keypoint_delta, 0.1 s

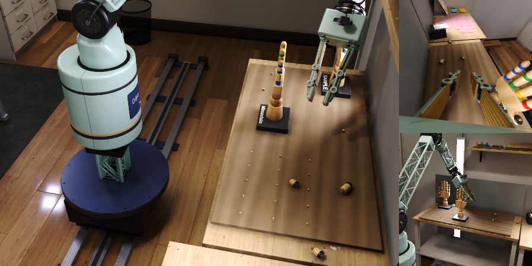R 347 740 1070, -34 71 -62, -86 3 51, 34. Base. Camera 917, 0 64 77, 100 0 0

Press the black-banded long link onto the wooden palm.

R503509424516531534519533538 B500500500
